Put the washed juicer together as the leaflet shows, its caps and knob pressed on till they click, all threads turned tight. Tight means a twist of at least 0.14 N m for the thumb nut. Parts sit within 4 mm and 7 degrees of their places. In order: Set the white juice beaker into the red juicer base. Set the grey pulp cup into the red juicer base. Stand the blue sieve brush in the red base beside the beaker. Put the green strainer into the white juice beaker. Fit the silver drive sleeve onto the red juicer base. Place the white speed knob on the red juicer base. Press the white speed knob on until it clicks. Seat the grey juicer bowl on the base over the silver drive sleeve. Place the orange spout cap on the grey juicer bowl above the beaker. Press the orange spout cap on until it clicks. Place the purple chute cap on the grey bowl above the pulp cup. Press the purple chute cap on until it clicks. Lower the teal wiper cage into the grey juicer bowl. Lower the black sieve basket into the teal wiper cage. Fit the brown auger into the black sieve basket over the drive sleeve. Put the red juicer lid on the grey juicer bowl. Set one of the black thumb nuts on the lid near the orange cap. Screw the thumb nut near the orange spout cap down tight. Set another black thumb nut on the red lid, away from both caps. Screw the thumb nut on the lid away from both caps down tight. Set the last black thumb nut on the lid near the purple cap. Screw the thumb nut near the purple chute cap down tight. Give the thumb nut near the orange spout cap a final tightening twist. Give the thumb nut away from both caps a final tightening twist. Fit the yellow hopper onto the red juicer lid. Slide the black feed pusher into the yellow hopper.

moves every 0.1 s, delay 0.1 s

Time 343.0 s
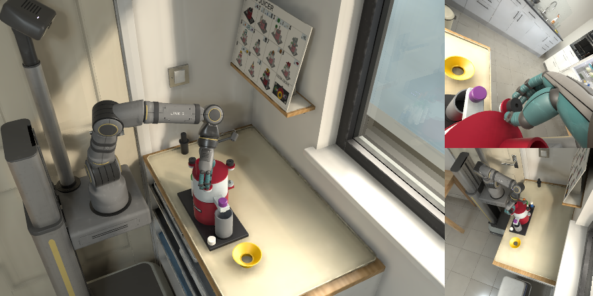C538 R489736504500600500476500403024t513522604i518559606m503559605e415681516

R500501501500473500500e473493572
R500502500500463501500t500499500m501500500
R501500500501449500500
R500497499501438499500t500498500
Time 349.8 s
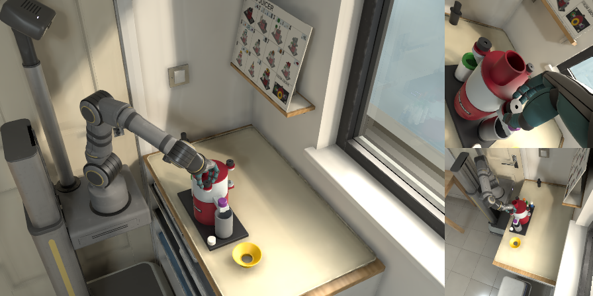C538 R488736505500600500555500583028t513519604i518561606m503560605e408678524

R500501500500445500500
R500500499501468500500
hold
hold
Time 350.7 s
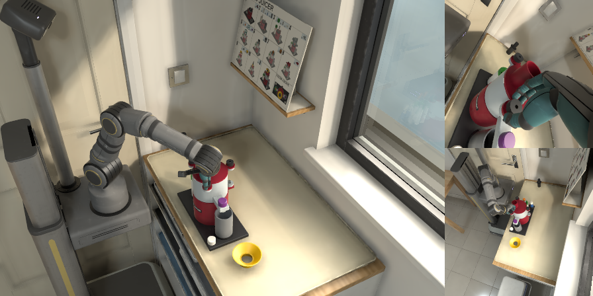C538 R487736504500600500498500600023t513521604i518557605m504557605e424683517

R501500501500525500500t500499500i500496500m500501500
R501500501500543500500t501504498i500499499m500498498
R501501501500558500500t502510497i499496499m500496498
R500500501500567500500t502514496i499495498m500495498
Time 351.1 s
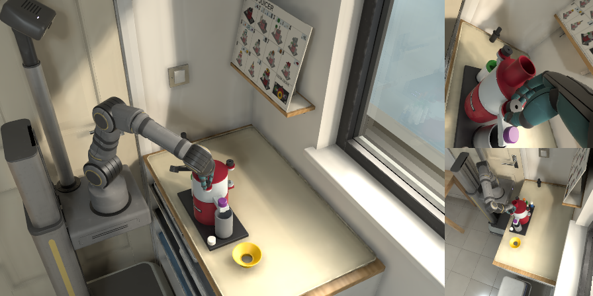C538 R488736505500600500534500594021t512521605i518554605m504555605e418681519

R501500502500570500500t502511498i499495499
R501500501500570500500
R501500501500570500500t502511497i500494498m500494498
R501500501500568500500t502513497i500493498
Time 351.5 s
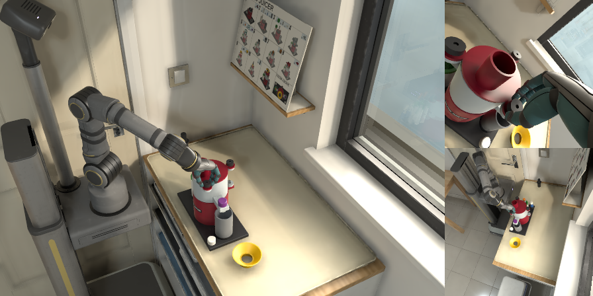C538 R488736505499600500594501535019t512523604i518555605m503556606e399677528

R501500501499566500500i500492498e482504532
R501500500499564500500i499491498
R501500500499564500500m501492497
R501500500499565500500
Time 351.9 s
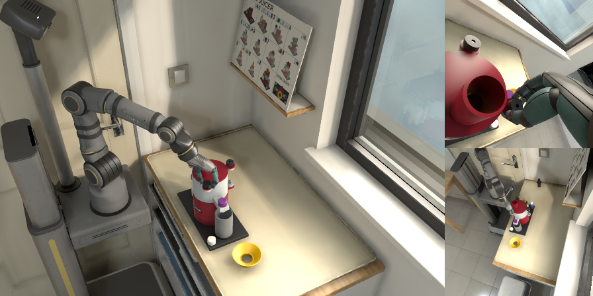C538 R488736505500600501590501456018t512525604i518555605m503556606e390678538

R501501500499568501500
R501501500499567501500
R500501500499563501500
R500499500499561500500
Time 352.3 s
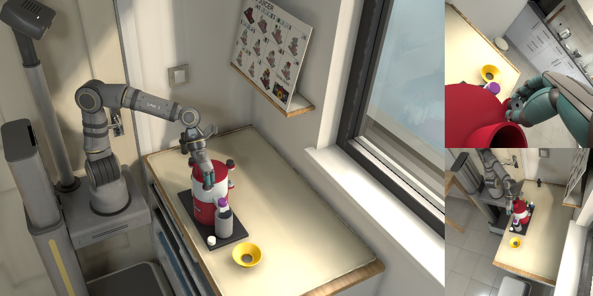C538 R488736505499600501529501404018t513525604i518556606m503556606e400678541

R500498499500563499500
R500499499499562500500
R499500500499543501500
R499501501499521502500t500510497i500492497m500494498
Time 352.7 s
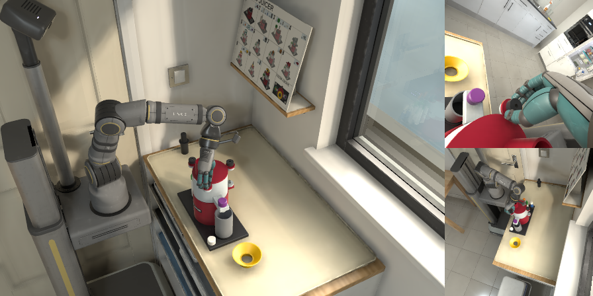C538 R489736504501600501456501410018t513524605i518555606m504555605e418681516

R499500501t500511496i499491497
Rt500512496m500494498
hold
Rt500509498i500494499m500496499
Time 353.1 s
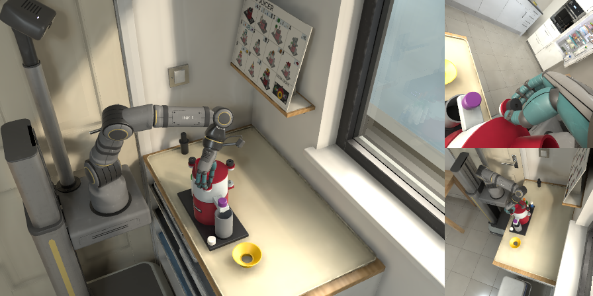C538 R488736504500600500447500415018t514524604i518555605m503555605e423684513

R499499501500499500500t500503500i500498500m500499500
R499499501500495500500t500499500i500501500m500501500
R500500501501486500500t500499500i500501500m500501500
R500500501501474500500t500498500i500502500m500502500
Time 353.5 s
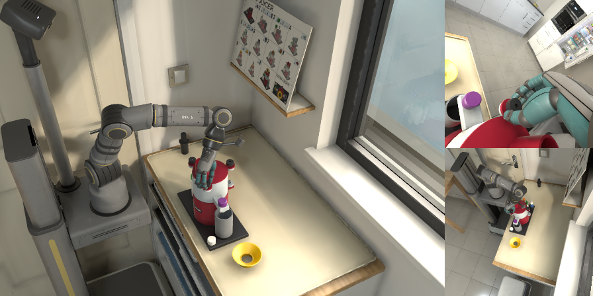C538 R488736504500600499450500414021t514522605i518556606m503556606e423684513

R500499501501460500500t499497500i500502500m500503500
R499500501500450500500t499496500i500503500m500504500
R499501501500442501500
R500501501499439501500
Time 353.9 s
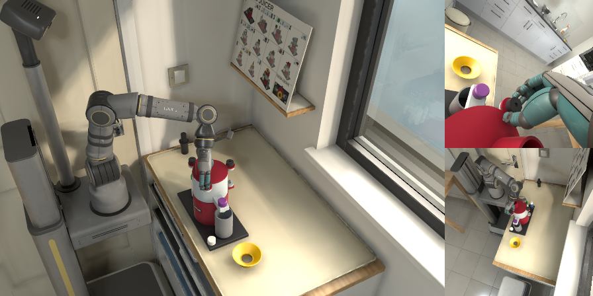C538 R488736505500600501497501400027t513519605i518560606m503559606e411678523

R501498500499437499500t500499500
R501498500500436498500i500499500
R500498500500436498500
R501499499500436499500
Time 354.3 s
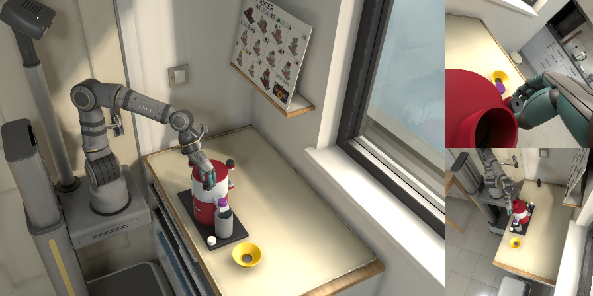C538 R488736505499600501568501427029t514519605i518560606m503560606e395679544

R501500499500436500500
R500500498500436500500
R500500498500436499500t499500500
R501500499500436499500
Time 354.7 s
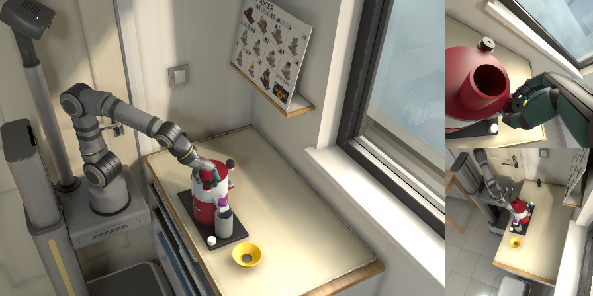C538 R487736505499600501600501497029t514518605i518560606m503560606e390678535

R501500499500436499500
R501500499500436499500i500501500
R501500499500436499500
R501500499500436499500
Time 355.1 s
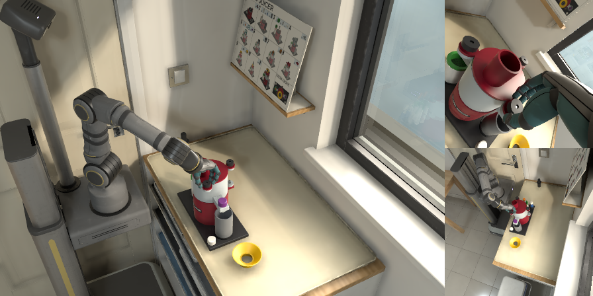C538 R487736505500600500572500569029t513518605i518560606m503560606e403677526

R500500499500436500500
R500500499500438500500
R500500500500456501500
R500500500500477501500
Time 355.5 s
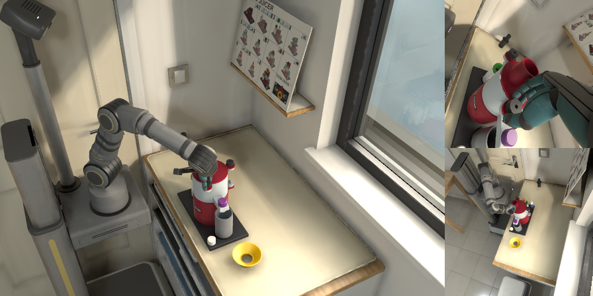C538 R488736504500600500503500600029t513518605i518560606m503560606e422682519

hold
hold
hold
R500500501500502500500t500503500i500496500m500496500
R500500501500505500500t500508500i500491500m500491500
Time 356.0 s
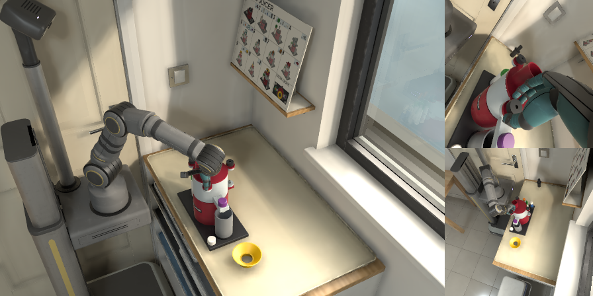C538 R487736504500600500491500600029t513518605i518560606m503560606e426684518

R500500501500513500500t500505500i500494500m500495500
R501500501500524500500t500506499i499496499m500498499
R501500501500540500500t501510497i499496498m501498498
R501500501500553500500t502514495i499494497m501497497
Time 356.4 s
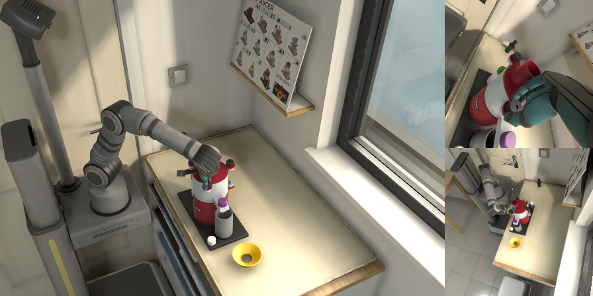C538 R487736504500600500506500600021t512521605i518554606m503556606e423683519

R501499502500561499500t502513496
R501499502500563499500t502514497i500492498m500494499
R501499502500563500500
R501499501500563500500t502513497m500494499e452498522
